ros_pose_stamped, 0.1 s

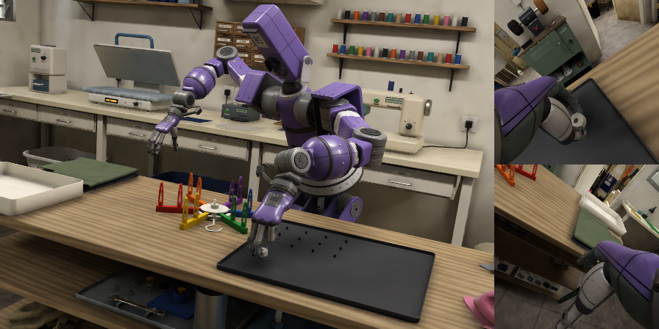R 371 -389 71, 0 0 -100, 96 30 0, 96, tips 15 -12 123, 21 106 124, 4 106 125, -13 107 122. L 627 496 33, 1 0 -100, -90 -44 -1, 21, tips 15 -30 124, 23 -65 125, 6 -67 125, -10 -40 61. Base. Camera 1404 1348 489, -63 -75 -22, -78 62 9
right_pose: {position: {x: 0.3710, y: -0.3893, z: 0.0708}, orientation: {x: 0.593, y: 0.805, z: -0.001, w: 0.002}}
right_gripper: {position: 0.0960}
right_thumb: {thumb_x: 0.0150, thumb_y: -0.0120, thumb_z: 0.1231}
right_index: {index_x: 0.0211, index_y: 0.1057, index_z: 0.1242}
right_middle: {middle_x: 0.0040, middle_y: 0.1063, middle_z: 0.1253}
right_ring: {ring_x: -0.0125, ring_y: 0.1067, ring_z: 0.1216}
left_pose: {position: {x: 0.6267, y: 0.4958, z: 0.0332}, orientation: {x: -0.847, y: 0.531, z: -0.003, w: 0.001}}
left_gripper: {position: 0.0208}
left_thumb: {thumb_x: 0.0148, thumb_y: -0.0302, thumb_z: 0.1241}
left_index: {index_x: 0.0233, index_y: -0.0651, index_z: 0.1249}
left_middle: {middle_x: 0.0065, middle_y: -0.0668, middle_z: 0.1254}
left_ring: {ring_x: -0.0098, ring_y: -0.0404, ring_z: 0.0605}
base: {forward: 0.0000, left: 0.0000, turn_left: 0.000}

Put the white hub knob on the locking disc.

right_pose: {position: {x: 0.3712, y: -0.3893, z: 0.0706}, orientation: {x: 0.593, y: 0.805, z: -0.001, w: 0.002}}
left_pose: {position: {x: 0.6261, y: 0.4961, z: 0.0415}, orientation: {x: -0.847, y: 0.531, z: -0.003, w: 0.000}}
left_gripper: {position: 0.0058}
left_thumb: {thumb_x: 0.0171, thumb_y: -0.0536, thumb_z: 0.1153}
left_index: {index_x: 0.0217, index_y: -0.0539, index_z: 0.1213}
left_middle: {middle_x: 0.0060, middle_y: -0.0538, middle_z: 0.1204}
left_ring: {ring_x: -0.0098, ring_y: -0.0409, ring_z: 0.0578}
base: {forward: 0.0002, left: -0.0001, turn_left: 0.000}
